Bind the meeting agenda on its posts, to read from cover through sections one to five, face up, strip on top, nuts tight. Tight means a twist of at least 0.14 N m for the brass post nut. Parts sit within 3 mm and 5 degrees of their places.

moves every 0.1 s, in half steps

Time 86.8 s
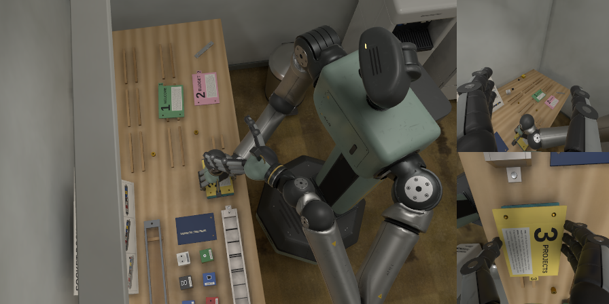C571 R487928375500600500401500484099t500439645i523556646m500555647r477555647e548871429 L501786359430525567568496573126t500576645i523426647m500426647r477426647e576801250

hold
R501498503
hold
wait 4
R503498499500502500500
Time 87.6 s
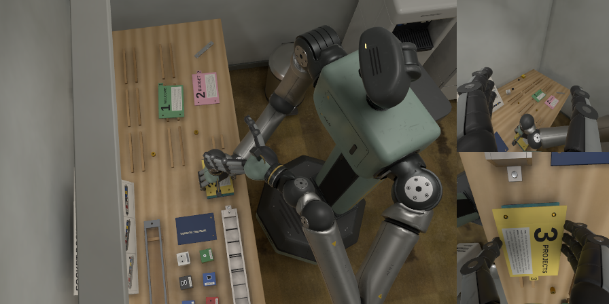C571 R487928375500600500401500484099t500439645i523556646m500555647r477555647e548871429 L501786359430525567568496573126t500576645i523426647m500426647r477426647e576801250

hold
hold
R502498501
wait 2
R504498502500502500500
R504500500500504500500
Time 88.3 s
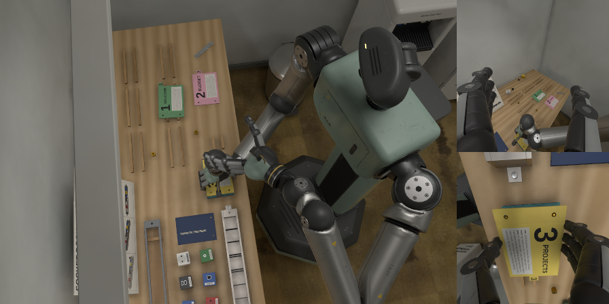C571 R488928375500600500401500485099t500439645i523556646m500555647r477555647e548871429 L501786359430525567568496573126t500576645i523426647m500426647r477426647e576801250

R503502499
R502504501
R502506501
R502506501
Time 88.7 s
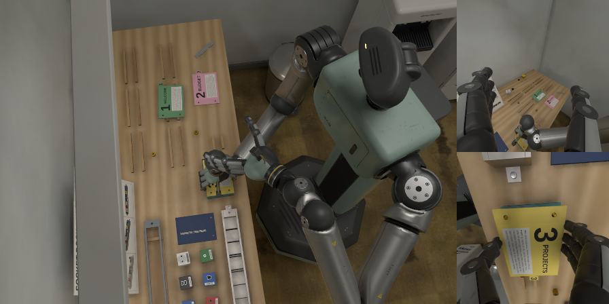C571 R488929375500600500401500486099t500439645i523556646m500555647r477555647e549871428 L501786359430525567568496573126t500576645i523426647m500426647r477426647e576801250

hold
R502500501
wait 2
R502496501
R502492501
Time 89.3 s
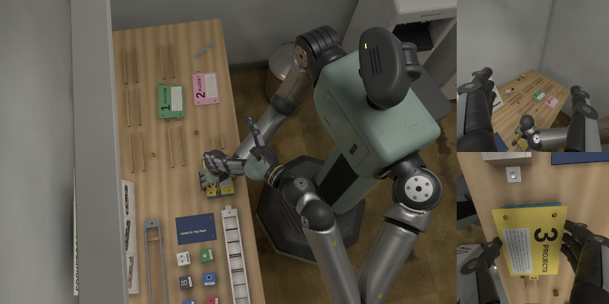C571 R488929375500600500401500486099t500439645i523556646m500555647r477555647e549871428 L501786359430525567568496573126t500576645i523426647m500426647r477426647e576801250

R502492501
R502492501
hold
R502496501
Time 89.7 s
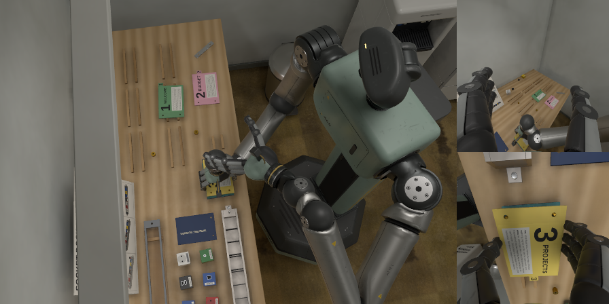C571 R488928375500600500401500486099t500439645i523556646m500555647r477555647e548871429 L501786359430525567568496573126t500576645i523426647m500426647r477426647e576801250

hold
hold
R499498502498498499500
R496498503498494499500
R499498502
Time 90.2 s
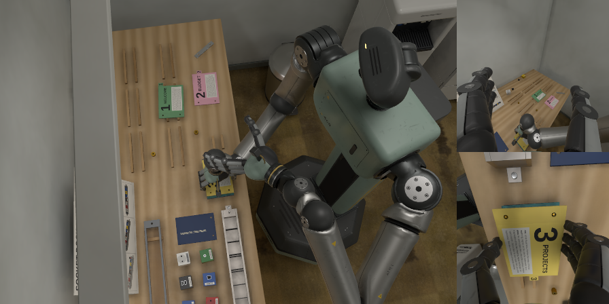C571 R487928375500600499401500484099t500439645i523556646m500555647r477555647e548871429 L501786359430525567568496573126t500576645i523426647m500426647r477426647e576801250

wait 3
R502498501
hold
hold
R502498501499502502500
hold
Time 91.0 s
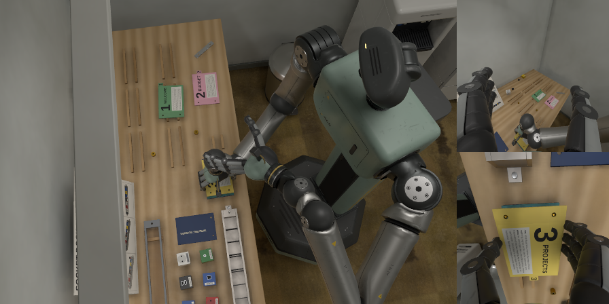C571 R487928375500600499401500484099t500439645i523556646m500555647r477555647e549871429 L501786359430525567568496573126t500576645i523426647m500426647r477426647e576801250

R504498500500502500500
hold
hold
hold
R502500501500502500500
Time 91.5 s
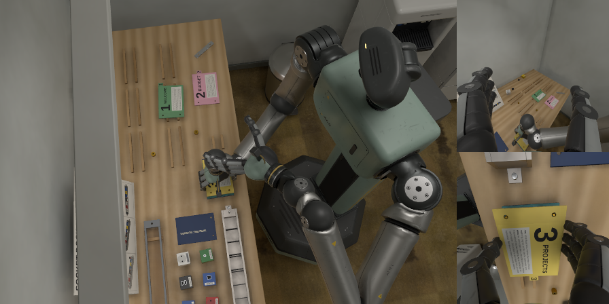C571 R488928375500600499401500485099t500439645i523556646m500555647r477555647e549871429 L501786359430525567568496573126t500576645i523426647m500426647r477426647e576801250

R502502501
R502504501500502500500
R502506501
R502504501
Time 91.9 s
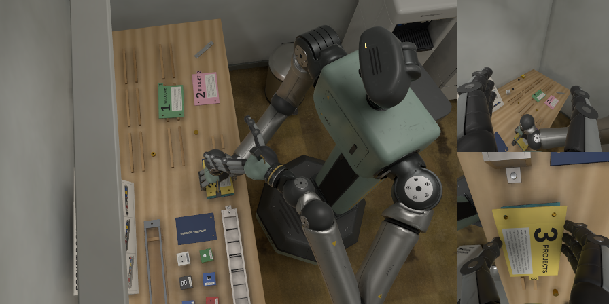C571 R488929375500600499401500486099t500439645i523556646m500555647r477555647e549871428 L501786359430525567568496573126t500576645i523426647m500426647r477426647e576801250

R502502501
hold
hold
R502496501
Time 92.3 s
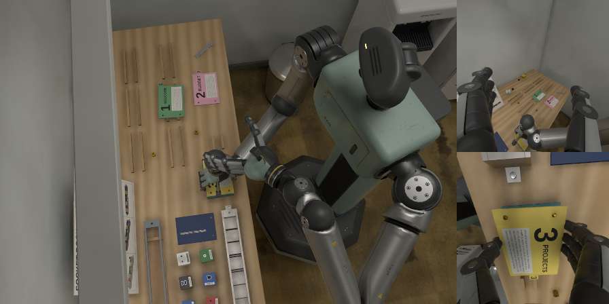C571 R488930375500600499401500486099t500439645i523556646m500555647r477555647e550871427 L501786359430525567568496573126t500576645i523426647m500426647r477426647e576801250

R502492501
R502490501
R502492501
R502494501
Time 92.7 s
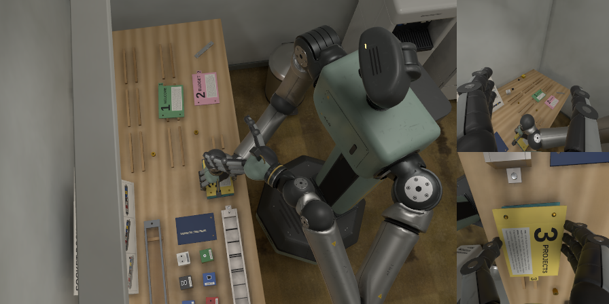C571 R488928375500600499401500486099t500439645i523556646m500555647r477555647e549871429 L501786359430525567568496573126t500576645i523426647m500426647r477426647e576801250

hold
hold
hold
R499498502500496500500
R496498503500494500500
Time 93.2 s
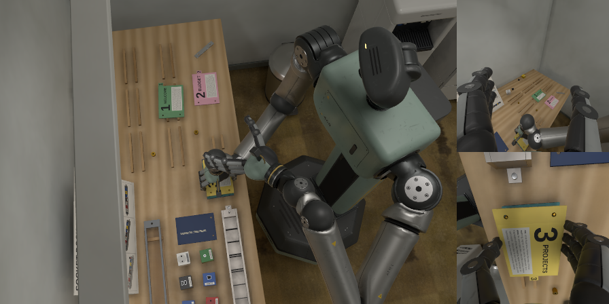C571 R488928375500600499401500485099t500439645i523556646m500555647r477555647e549871429 L501786359430525567568496573126t500576645i523426647m500426647r477426647e576801250

R499498502
hold
hold
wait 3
R502502501
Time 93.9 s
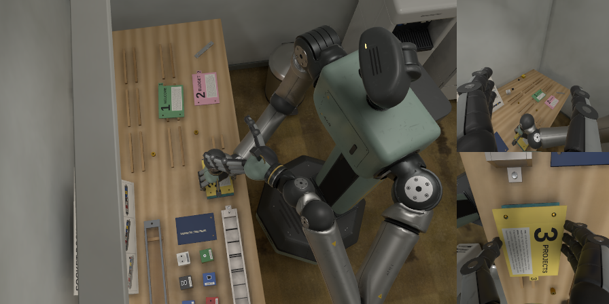C571 R487928375500600499401500484099t500439645i523556646m500555647r477555647e549871429 L501786359430525567568496573126t500576645i523426647m500426647r477426647e576801250

R502504501
R502506501
R502506501
hold
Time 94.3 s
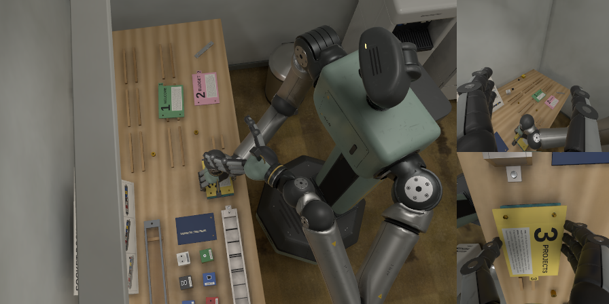C571 R488930375500600499401500484099t500439645i523556646m500555647r477555647e550871427 L501786359430525567568496573126t500576645i523426647m500426647r477426647e576801250

hold
hold
R502510501
R502522501
R502524501
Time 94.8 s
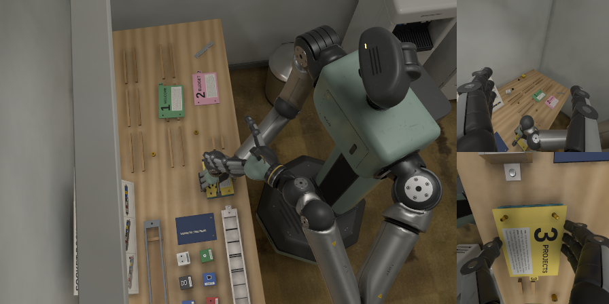C571 R488933375500600499401500484099t500439645i523556646m500555647r477555647e552872425 L501786359430525567568496573126t500576645i523426647m500426647r477426647e576801250

R501516498
R502508501
hold
hold
Rt500521501i500488501m500488501r500490501
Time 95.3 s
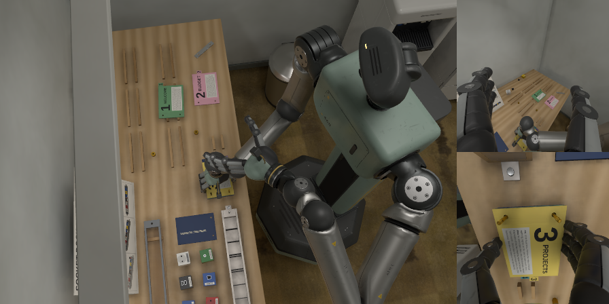C571 R488935375500600499401500484099t500439645i523556646m500556647r477555647e554872423 L501786359430525567568496573126t500576645i523426647m500426647r477426647e576801250

Rt500507501i500496500m500496500r500497500
Rt500499500i500501500m500501500r500501500
hold
Ri500501500m500501500r500501500
Rt500500501i500501500m500501500r500501500
Rt500498500i500503500m500503500r500503500
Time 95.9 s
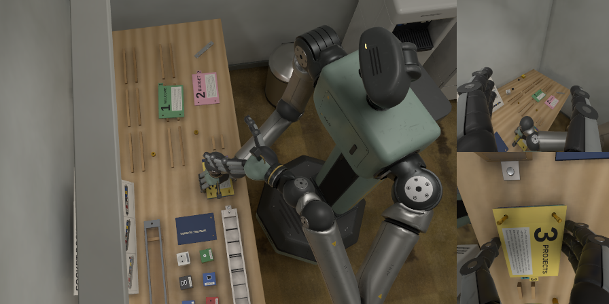C571 R488935375500600499401500484104t500436645i523559646m500558646r477557646e554872423 L501786359430525567568496573126t500576645i523426647m500426647r477426647e576801250

Rt500495500i500506500m500507500r500507500
Ri500506500r500507500
Rt500498500
Rt500501500
hold
Rr500501500
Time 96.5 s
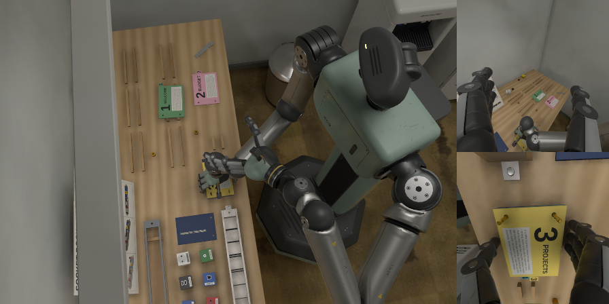C571 R488935375500600499401500484113t500434645i523565646m500564646r477564647e554872423 L501786359430525567568496573126t500576645i523426647m500426647r477426647e576801250

R502496501t500499500i500501500m500502500r500502500
R500490500t500500499i500500501m500501500r500501500
R499470502t500501500i500499500r500499500
R499452506t500502500i500498500m500498500r500498500
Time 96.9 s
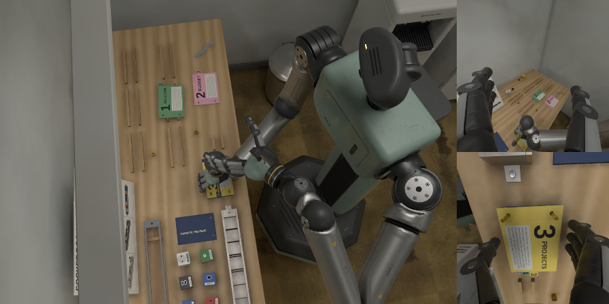C571 R487930375500600499401500484114t500434645i523564647m500565646r477565646e552871425 L501786359430525567568496573126t500576645i523426647m500426647r477426647e576801250

R496438518500500504500t500503501i500499500e448492559
R490436533497500510500t500510502i500496501m500494501r500495501e460490567
R476456562491502522500t500502500i500498500m500498500r500498500e520500555
R462482586488502534500t500506501i500496501m500496501r500496501e595512507
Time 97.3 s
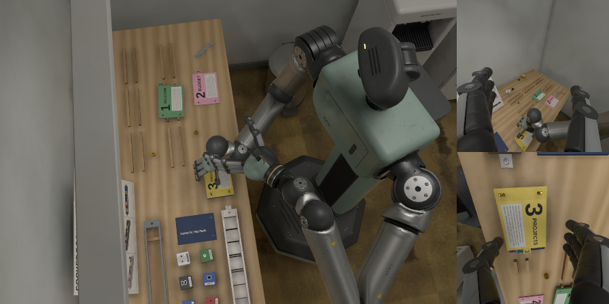C571 R483919385487599495402486484105t500439646i523561647m500561647r477561647e547870439 L501786360430525567568496573126t500576645i523426647m500426647r477426647e576801250

R464492594490502533500t500496499i500500499m500499500r500500499e630514455
R472496593495502529500t500501500i500499500m500498500r500499500e637506405
R480502577499504520500t500497499i500501499m500500499e609494407
R492506543502502510500t500500499i500500499e559492467
